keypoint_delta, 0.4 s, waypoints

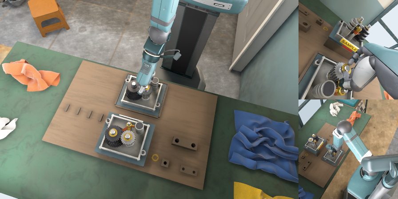R 6 722 372, 0 100 0, -51 0 -86, 13, tips 17 27 107, 17 65 108, 7 45 63. Base. Camera 858, 3 92 40, 100 -3 0

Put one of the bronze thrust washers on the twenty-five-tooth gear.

R500511500493499488507499511t500506498i501492496m500500500 B500500500
